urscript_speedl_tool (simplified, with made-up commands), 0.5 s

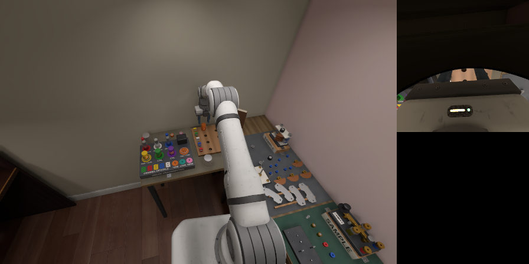R 36 718 772, 0 100 0, 97 0 23, 50. Base. Camera 1528, 0 73 69, 100 0 0

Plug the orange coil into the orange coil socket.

speedl(in_tool([-0.002, -0.001, 0.058, 0.00, 0.00, 0.00]), a=5)
rq_move(165)
set_base([0.000, 0.000, 0.000])
